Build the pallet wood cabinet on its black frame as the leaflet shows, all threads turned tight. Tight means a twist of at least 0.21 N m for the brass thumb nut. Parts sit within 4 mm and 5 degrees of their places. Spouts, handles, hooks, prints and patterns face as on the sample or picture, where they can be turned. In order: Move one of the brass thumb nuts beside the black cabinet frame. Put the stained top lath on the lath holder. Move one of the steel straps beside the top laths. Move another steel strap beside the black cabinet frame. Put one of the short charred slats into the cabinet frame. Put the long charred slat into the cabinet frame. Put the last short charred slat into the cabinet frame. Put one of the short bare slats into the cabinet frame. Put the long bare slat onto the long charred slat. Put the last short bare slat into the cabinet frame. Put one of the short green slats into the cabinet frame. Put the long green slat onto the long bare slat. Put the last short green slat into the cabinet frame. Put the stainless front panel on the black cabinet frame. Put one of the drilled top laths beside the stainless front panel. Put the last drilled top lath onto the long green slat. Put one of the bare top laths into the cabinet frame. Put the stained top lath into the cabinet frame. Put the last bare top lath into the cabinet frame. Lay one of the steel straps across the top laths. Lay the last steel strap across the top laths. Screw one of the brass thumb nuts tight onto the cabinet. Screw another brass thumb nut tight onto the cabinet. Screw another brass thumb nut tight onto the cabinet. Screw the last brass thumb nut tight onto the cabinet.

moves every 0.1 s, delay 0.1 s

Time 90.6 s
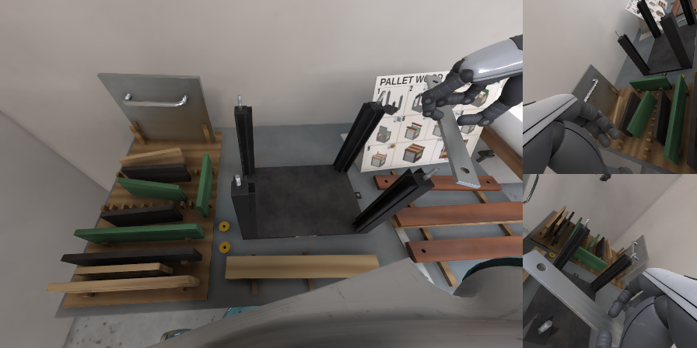C555 R573553308500600501405499531011t517528607i518564608m506545563e630546257 L372553278500600500443500418037t515479624i524427626m506427625e368526193 E484556

R525520458499484500500e496524463
R521525461499484500500e495515458
R514530469499486500500e495505457
R506534480499490499500e496496461
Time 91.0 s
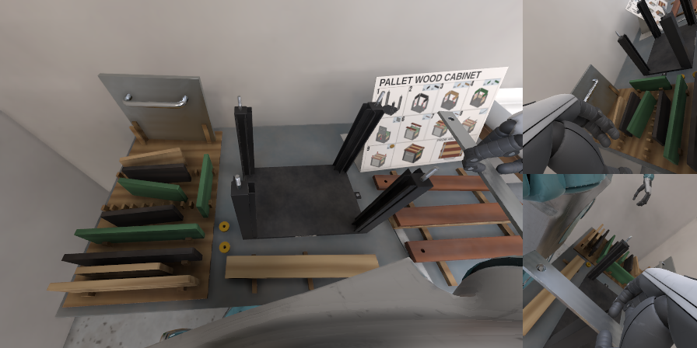C555 R583562290499600501400499508011t517528607i518564608m506545563e629557241 L372554278500600500443500418037t515479624i524427626m506427625e368526193 E484556

R500539490499493499500e496495470
R496546496499494500500e495503479
R494552499500496500500e493509486
R495553501500497500500e494510488
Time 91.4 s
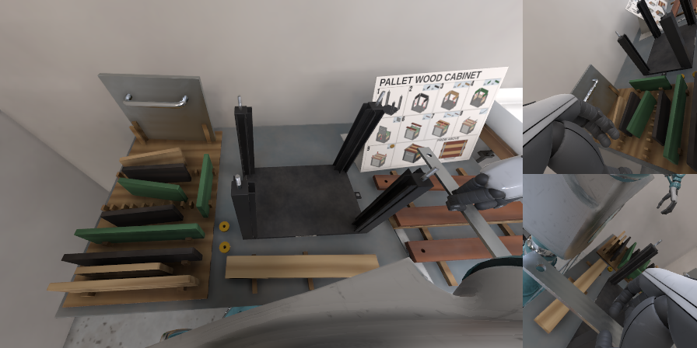C555 R584579285500600500400500495011t517528607i518564608m506545563e626557227 L372554278500600500443500418037t515479624i524427626m506427625e368526193 E484556

R496553500e494509491
R497553500500499500500e495508494
R498553500501499500500e499499497
R499553500e502495502
